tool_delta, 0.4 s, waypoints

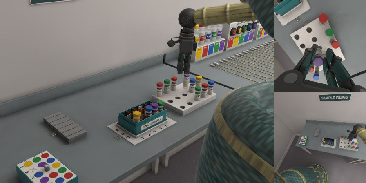R 225 506 1274, -1 100 -1, 4 1 100, 27. Base. Camera 669, 1 44 90, 100 -3 0

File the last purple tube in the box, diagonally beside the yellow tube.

R539454446500500500494 B500500500
